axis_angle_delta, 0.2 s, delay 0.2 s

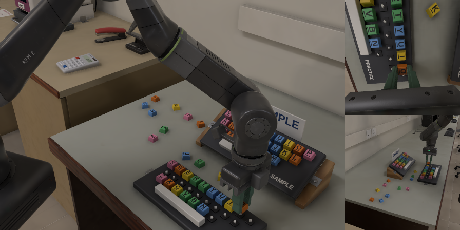R 226 -574 56, 0 0 -100, 89 -45 0, 20. Base. Camera -381 -640 654, 79 30 -53, 35 -94 0

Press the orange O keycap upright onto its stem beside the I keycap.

position: 0.1 0.1 -1.6; rotation: 0.11 0.03 -0.99 0.5; gripper: 0.0
